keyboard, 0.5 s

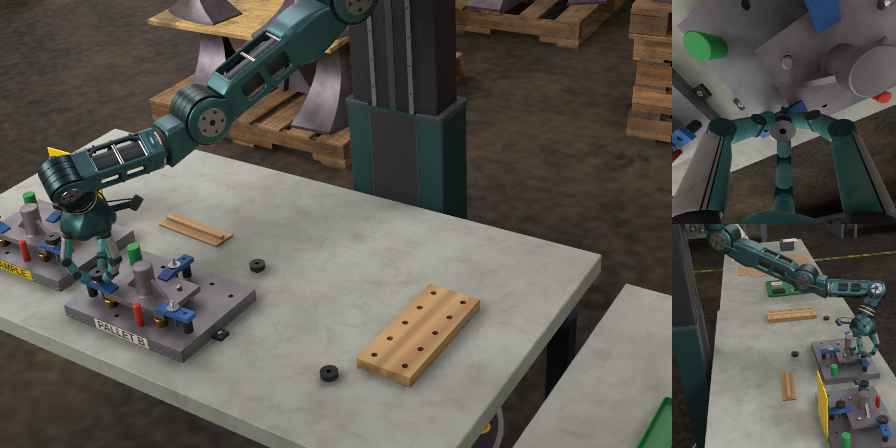R -514 993 1518, -2 100 -1, -7 -1 -100, 26, tips 0 -21 152, 17 10 151, -20 12 152. Base. Camera 1080, -4 52 85, 100 8 0

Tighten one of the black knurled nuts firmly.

> k1 e12 j1 x15 middle 1 -1 -1
